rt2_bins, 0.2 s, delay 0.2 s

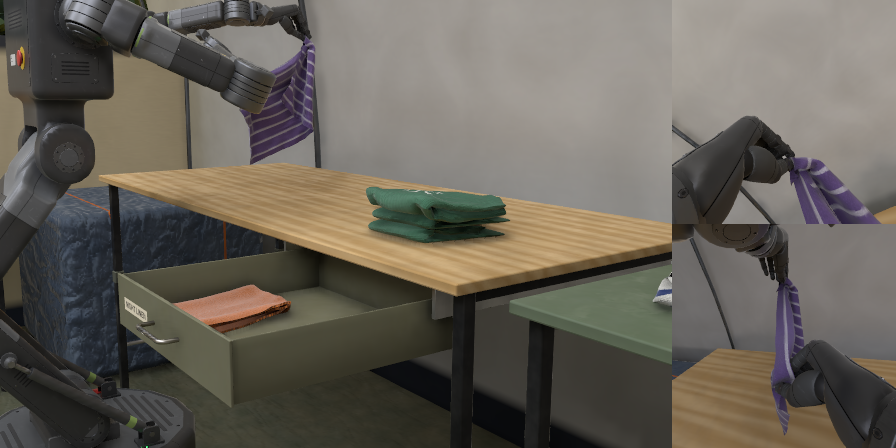R 497 92 1040, 26 67 -69, 96 -10 27, 0, tips 14 42 124, 22 51 126, 3 48 125, -13 47 122, -28 49 110. L 712 134 1202, 71 8 -70, -70 -1 -72, 0, tips 15 -41 124, 23 -52 126, 4 -44 124, -13 -47 122, -28 -49 109. Base. Camera -439 -1795 1062, 54 83 -18, 84 -55 0

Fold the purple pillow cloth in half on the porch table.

0 125 113 137 121 122 131 255 128 128 128 128 128 128 128 128 128 128 128 128 128 128 128 125 134 125 132 133 116 255 128 128 128 128 128 128 128 128 128 128 128 128 128 128 128 128 128 128
